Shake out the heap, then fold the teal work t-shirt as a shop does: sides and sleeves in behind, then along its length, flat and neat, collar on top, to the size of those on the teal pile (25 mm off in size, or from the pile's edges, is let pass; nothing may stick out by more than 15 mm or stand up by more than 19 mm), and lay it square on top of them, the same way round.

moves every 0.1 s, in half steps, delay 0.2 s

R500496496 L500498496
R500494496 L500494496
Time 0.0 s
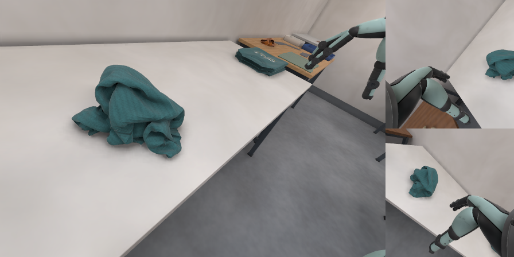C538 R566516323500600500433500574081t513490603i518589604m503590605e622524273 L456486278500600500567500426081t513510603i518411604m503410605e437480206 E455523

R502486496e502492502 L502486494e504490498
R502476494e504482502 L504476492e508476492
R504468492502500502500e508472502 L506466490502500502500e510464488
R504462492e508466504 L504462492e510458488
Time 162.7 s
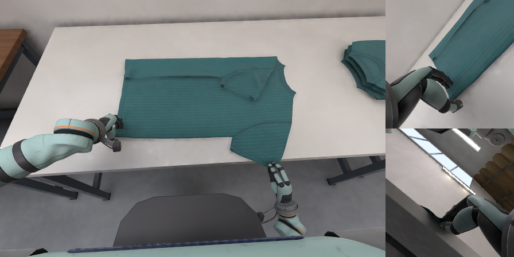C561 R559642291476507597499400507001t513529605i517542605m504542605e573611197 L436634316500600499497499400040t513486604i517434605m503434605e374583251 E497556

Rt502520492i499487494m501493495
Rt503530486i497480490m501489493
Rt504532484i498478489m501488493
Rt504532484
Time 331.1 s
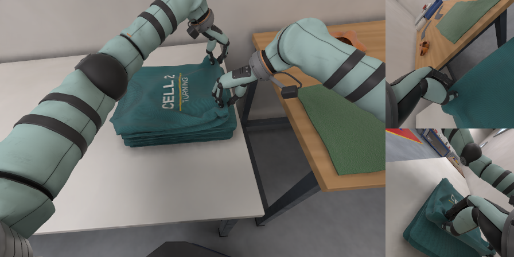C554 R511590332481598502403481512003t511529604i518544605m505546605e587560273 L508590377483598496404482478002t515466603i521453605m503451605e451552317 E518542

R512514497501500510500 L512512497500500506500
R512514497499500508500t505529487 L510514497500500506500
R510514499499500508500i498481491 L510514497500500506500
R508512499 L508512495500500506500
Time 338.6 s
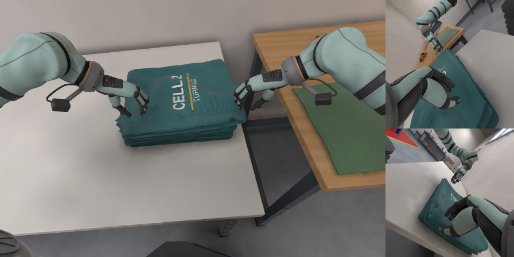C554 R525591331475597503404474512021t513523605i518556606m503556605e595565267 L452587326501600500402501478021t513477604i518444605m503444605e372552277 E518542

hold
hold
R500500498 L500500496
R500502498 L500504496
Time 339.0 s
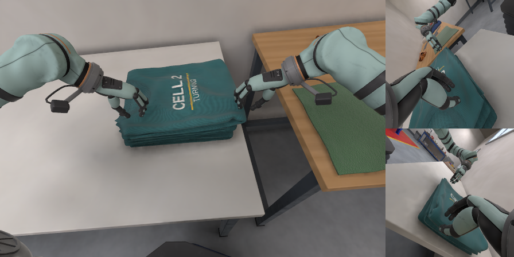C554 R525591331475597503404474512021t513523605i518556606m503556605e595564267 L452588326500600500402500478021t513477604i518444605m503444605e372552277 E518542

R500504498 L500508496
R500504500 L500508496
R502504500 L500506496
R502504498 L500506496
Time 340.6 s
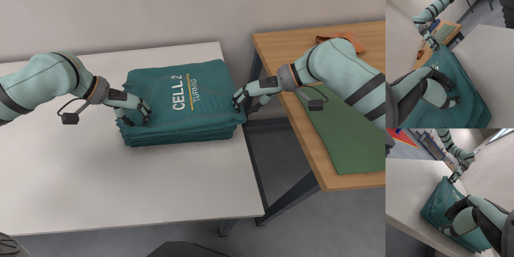C554 R525596332474596504404474512021t513523605i518556606m503556605e594568267 L452596325500600500403500477021t513477604i518444605m503444605e372558276 E518542

Lt500500501
hold
hold
Lm500499500
Li500499500
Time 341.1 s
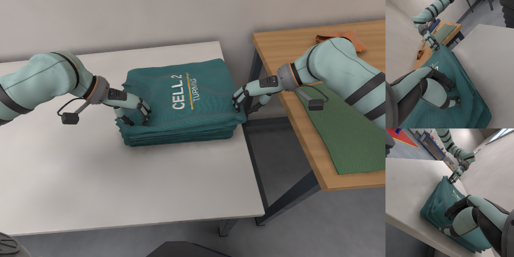C554 R525596332474596504404474512021t513523605i518556606m503556605e593568267 L452596325500600500403500477021t513477605i518444605m503444605e372558276 E518542

R500498498
hold
R498498496
R496496496 L498498498t500501499
R494496496 L496498498
R492498496
R492498496 L496498498
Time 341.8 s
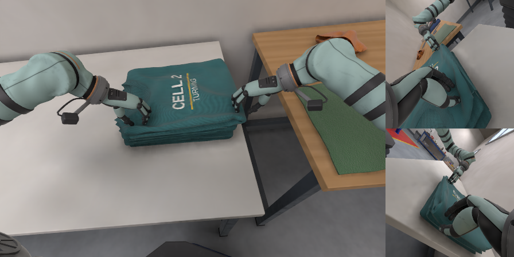C554 R524596332474596504404474512021t513523605i518556606m503556605e593568267 L451596325500600500403500477021t513477605i518444605m503444605e372557276 E518542

R492496496500502498500 L496498498t500501500
R492496496 L496498498t501497500i500503500m500501500
R492498496500500500500i500501499 L496498498t501491498i500507498m500503499
R492498496 L496498500t501486496i499510497m500505498
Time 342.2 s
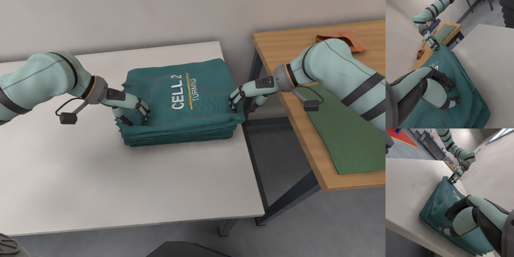C554 R522596332474597504404474512021t513523605i518556606m503556605e593568268 L451596325500600500403500477023t513478604i518443605m503443605e372557275 E518542

R492498496 L496498500t501490498m500505499
R492496494 L496498498t500497500i500503500m500502500
R494496494 L496498498t500503502i500498501
R496498496i500501501 Lt499505502
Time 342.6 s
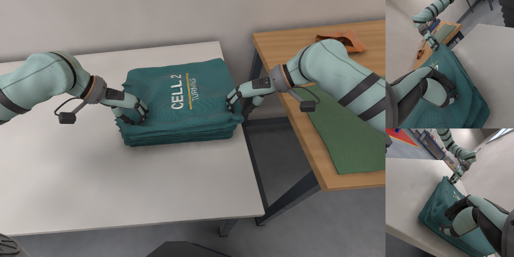C554 R520596331474597503404474512021t513522605i518556605m503556605e592568268 L450596326500600500403500477004t514466601i517452603m503447604e371557275 E518542

Li500498501
Lt499503501m500501501
Rm500501501 Lt500503501
hold
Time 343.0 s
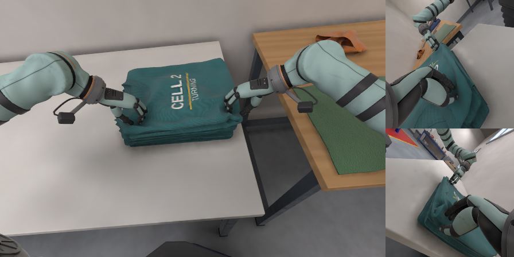C554 R519596331474597504404474512021t513522605i518556605m503556605e592568268 L449596326500600500403500477010t513471604i517450604m503447605e371557275 E518542

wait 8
Lt500501500
Rm500500499
hold
Ri500500499
hold
hold
Ri500500501m500500501
Ri500500501
hold
hold
L498496498498502500500
L496496498
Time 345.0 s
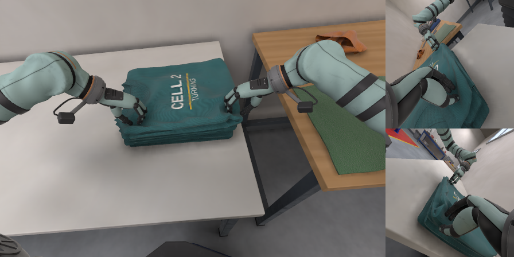C554 R519596331474597504404474512021t513522605i518556605m503556605e592568268 L449596326500600500403500477012t513473604i517450604m503447605e371557275 E518542

Rm500501500 L496494496
L496494496
L494494496
L492494496
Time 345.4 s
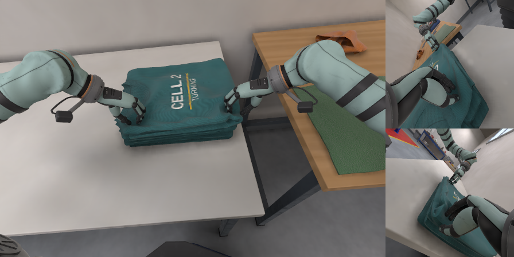C554 R519596331474597504404474512021t513522605i518556605m503556605e592568268 L448595326500600499402500478012t513473604i517449605m503448605e371557274 E518542

L492494497
L494496498
Ri500501500 L496496496
L496496496
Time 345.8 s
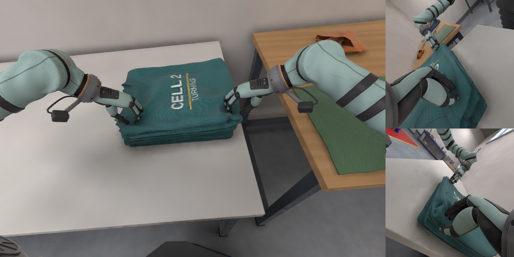C554 R519596331474597504404474512021t513522605i518556605m503556605e592568268 L447595326500600499402500478012t513473604i517449605m503448605e371556273 E518542

L496494496
L498494498
L500494498
L500492496
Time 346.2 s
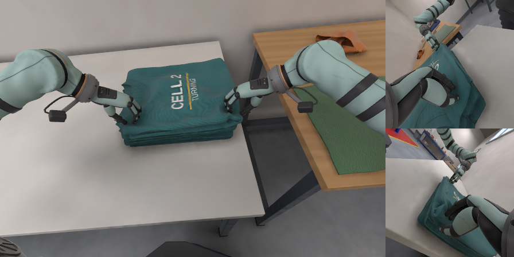C554 R520596331474597504404474512021t513522605i518556605m503556605e592568268 L446594326500600499402500478012t513473604i517449605m503448605e370556273 E518542

L500492496
L500492498
L500490498
L500490496t500502501i500497501m500498500
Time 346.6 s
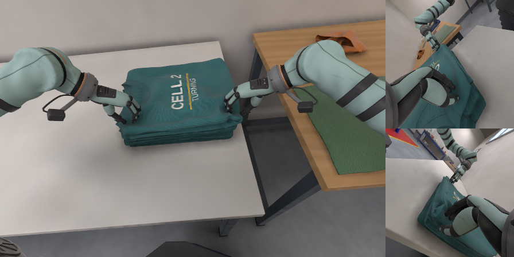C554 R520596331474597504404474512021t513522605i518556605m503556605e592568268 L446594325500600499402500478012t513473604i517449605m503448605e370555273 E518542

L500490496t500505501i500495501m500496500
Rm501500501 L500490498t500504500
L500490498t500503500
L500490498
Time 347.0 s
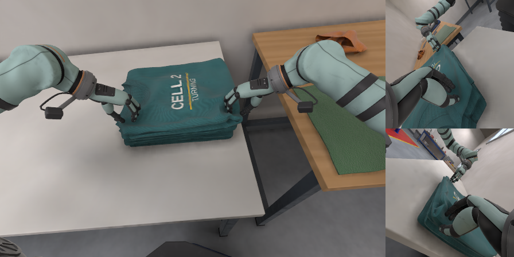C554 R520596331474597504404474512021t513522605i518556605m503556605e592568268 L446592325500600499402500478017t513475605i517446606m503445605e370554273 E518542

Rm500501500 L500488496
Ri501500500 L500488496
L500488496
L500488498
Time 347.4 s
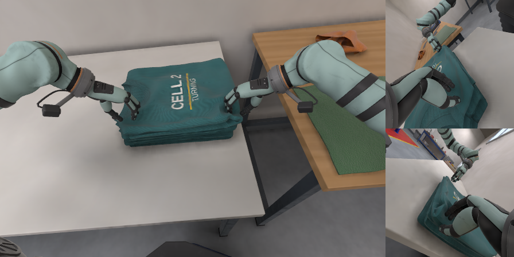C554 R520596331474597504404474512021t513522605i518556605m504556606e592568268 L446590325500600499402500478021t513477605i517444606m503444605e370553273 E518542

L500486498
Rm499500500 L500486496
Ri499500500 L502488496
Rm499500499 L502490498
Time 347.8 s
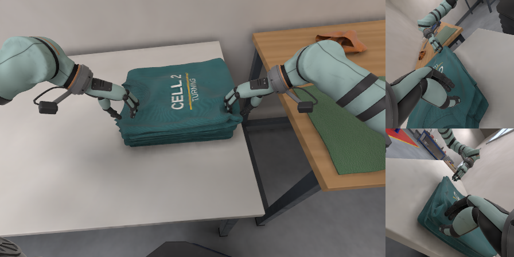C554 R520596331474597503404474512021t513522605i519556605m504556606e592568268 L446588325500600499402500478021t513477605i517444606m503444605e370551273 E518542

L500494498
hold
hold
R502492498 L500496496
R504486498m501500501
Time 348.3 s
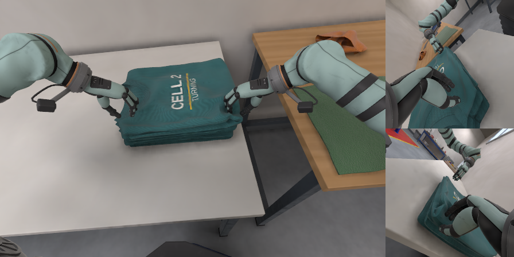C554 R519596331474597503404474512021t513522605i518556605m503556605e592568268 L446587326500600499402500478021t513477605i517444606m503444605e370551273 E518542

R506480496
R506476496
R506476498
R504474498
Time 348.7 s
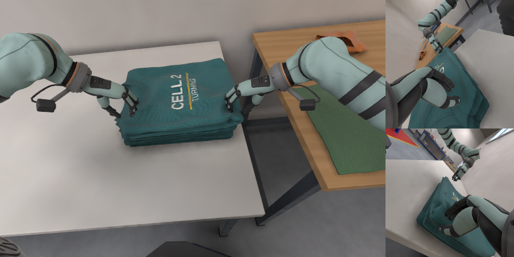C554 R520594331475597504404474512021t513522605i518556605m504556605e593566268 L446587325500600499402500478021t513477605i517444606m503444605e370551273 E518542

R504474498
R502476498
R502480498
R502484496
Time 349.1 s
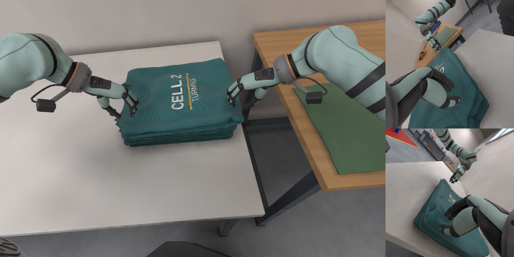C554 R521589331475597504404474512021t513522605i518556605m504556605e593563269 L446587325500600499402500478021t513477605i517444606m503444605e370551273 E518542

R502490496
hold
hold
L500500496t500496500i500504500m500503500
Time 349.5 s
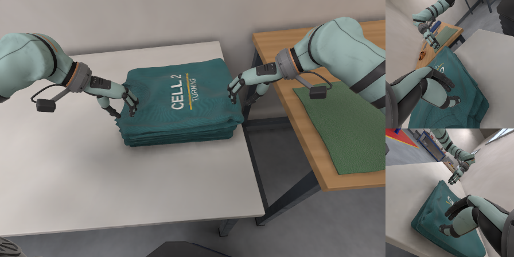C554 R521586331475597504404474512021t513522605i518556605m504556605e593562269 L446587325500600499402500478021t513477605i517444606m503444605e370551273 E518542

L498504494t500494500i500507500m500505500
L497506492t500494500m500505500
R500496498 L495508492502500502500t500495500m500505500
L495510492t501492498i500506498m500503499
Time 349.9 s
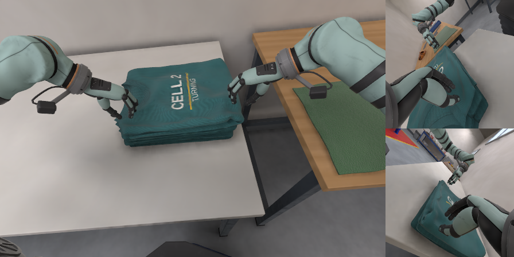C554 R521586331474597503404474512021t513522605i518556605m504556605e593562269 L445589325500600499402500478012t513473605i517449606m503448605e370551272 E518542

L497510492t500498500i500501500m500502500
L496508494
L498504494
hold
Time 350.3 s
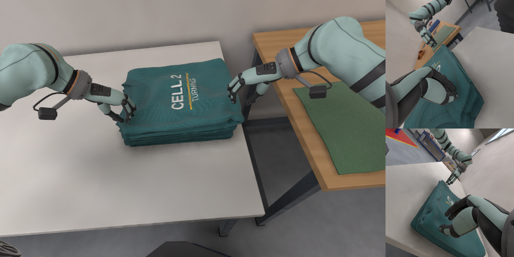C554 R521586331475597503404474512021t513522605i518556605m504556605e593562269 L444591324499600500402499478004t513468604i517453605m503451605e369553271 E518542

L500498496
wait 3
L500500498
L500502498
L500502496
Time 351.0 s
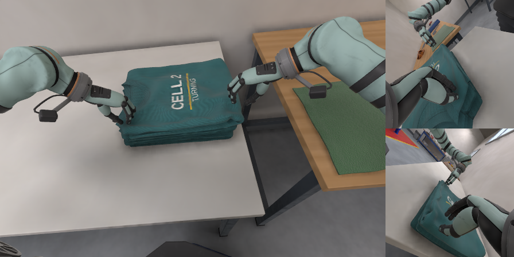C554 R521586331475597503404474512021t513522605i518556605m504556605e593562269 L444592324499600500402499478006t513470605i517451606m503451605e369554270 E518542

L500502496
L500502496502498498500
L500504498
L500504498500500500500
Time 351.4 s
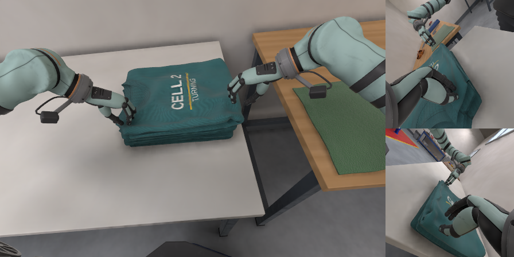C554 R521586331474597503404474512021t513522605i518556605m504556605e593562269 L444593324499600500402499478006t513470605i517451606m503451605e369554270 E518542

L502502498
L502502496
L500502496
L500502498
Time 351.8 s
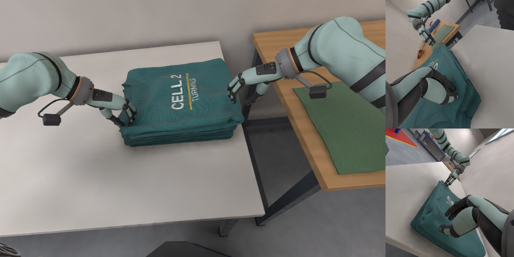C554 R521586331475597503404474512021t513522605i518556605m504556605e593562269 L444595324500600500403500477006t513470605i517451606m503451605e369556270 E518542

L500502498
L500502496
L500504496i501500499
L500504498
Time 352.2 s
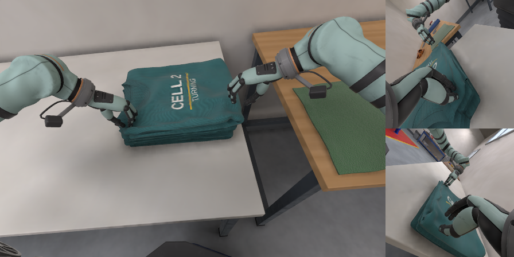C554 R521586331475597504404474512021t513522605i518556605m504556605e593562269 L444596324500600500403500477006t513470605i517451606m503451605e369556269 E518542

L500504498
L500496496
hold
Li500499501
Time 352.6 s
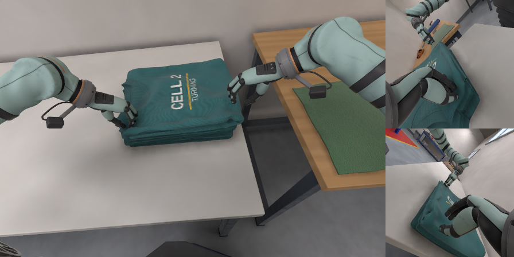C554 R521586331474597504404474512021t513522605i518556605m504556605e593562269 L444597324500600500403500477005t513470605i518452604m503451605e369557270 E518542

hold
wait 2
L498498498
L494498498
L494500496
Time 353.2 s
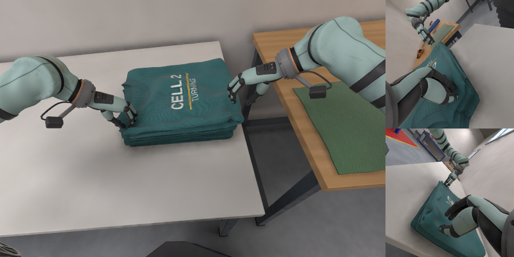C554 R521586331474597504404474512021t513522605i518556605m504556605e593562269 L444596324500600500403500477006t513470605i518452605m503451605e369557269 E518542

L494500496i499499500
L492498496
L492498497
L494498498
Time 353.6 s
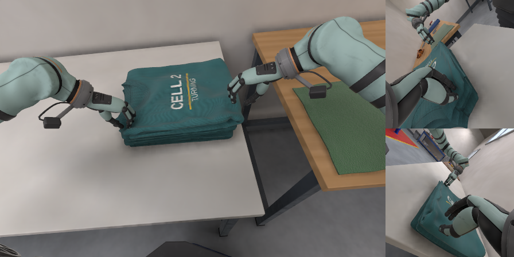C554 R521586331474597503404474512021t513522605i518556605m504556605e593562269 L442597324500600500403500477006t513470605i517450606m503451605e368557268 E518542

L494498496i500501500
hold
hold
Li501502500
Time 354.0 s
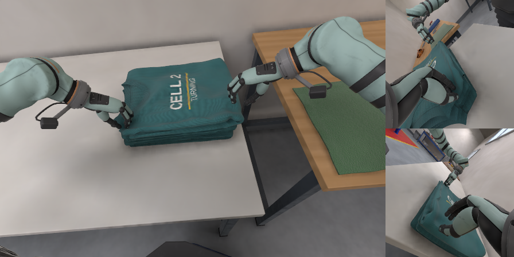C554 R521586331474597503404474512021t513522605i518556605m504556605e593562269 L441597324500600500403500477007t513470605i518450606m503451605e368557267 E518542

hold
Rt500497500i500503500m500503500
R496498494500498498500t500492500i500508500m500508500 Li500502499
R489498491500496494500t500487500i500513500m500513500
R483498489501496492500t500483500i500517500m500515500
R477498487501494490500t500486500i500514500m500514500
R475498484501494490500
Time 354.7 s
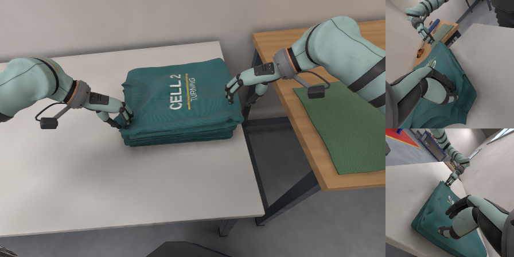C554 R519587331477597503403477510039t513514605i518565605m504566606e592561270 L441597324500600500403500477006t513470605i518452605m503451605e368557267 E518542

R477500485501494488500
R475500486501492488500
R475500486501492490500
R475498484501494490500
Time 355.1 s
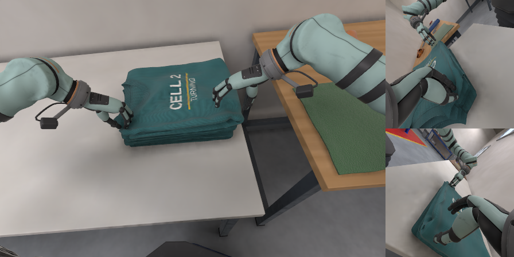C554 R514587328485599502401484506061t513503605i518576605m504577606e589559273 L441597324500600500403500477006t513470605i518452605m503451605e368557267 E518542

R475500484499494488500
R477498487501494488500
R477500485501494490500
R481498487501494492500 Li499500500
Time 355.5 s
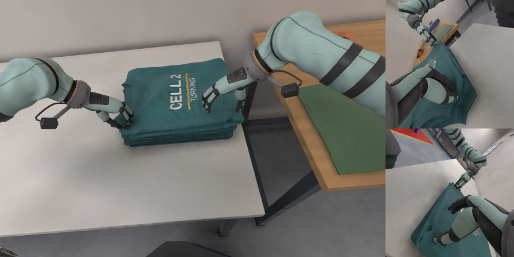C554 R508588326494600500400494501062t513502605i518577605m504577606e583555276 L441597324500600500403500477006t513470605i518452605m503451605e368557267 E518542

R487498491500496494500
R494498494
hold
hold
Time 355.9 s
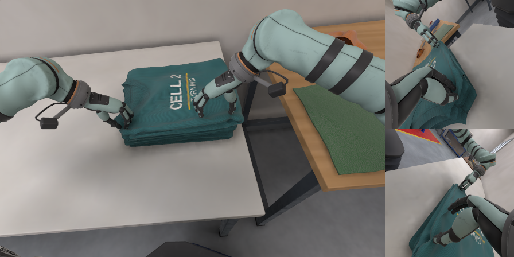C554 R504588324500600500400500497062t513502605i518577605m504577606e580554278 L441597324500600500403500477006t513470605i517452605m503451605e368557267 E518542

hold
R500500498 Li501500500
R500502498
R500502498
R502504498
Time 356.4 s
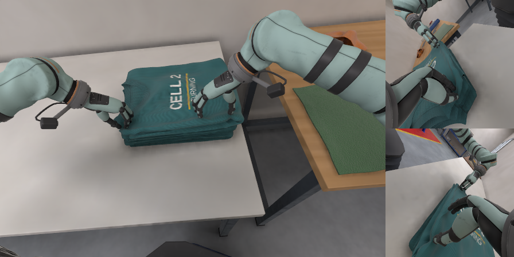C554 R504589324500600500400500497062t513502605i518577605m504577606e580554278 L441597324500600500403500477006t513470605i517452605m503451605e368557267 E518542

R502504496
R500502496
R500502498
R502504498
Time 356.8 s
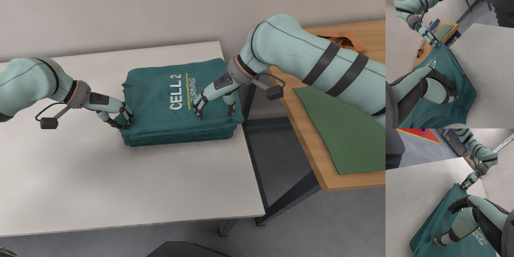C554 R504590324500600500400500497062t513502605i518577605m504577606e580555278 L441597324500600500403500477006t513470605i518451605m503451605e368557267 E518542

R502504498
R502504498
R500504496
R500504496
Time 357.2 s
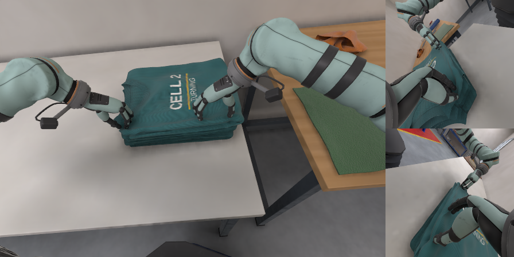C554 R504592324500600500400500497062t513502605i518577605m504577606e580556278 L441597324500600500403500477006t513470605i518451605m503451605e368557267 E518542

R502504498
R502504498
R500504498500498500500
R500504498
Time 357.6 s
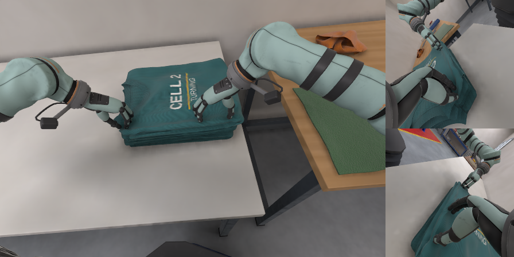C554 R504593324500600500400500497062t513502605i518577605m504577606e580557277 L441597324500600500403500477006t513470605i518451605m503451605e368557267 E518542

R502504496
R502504496
R502504498 Li499500500
R502504498
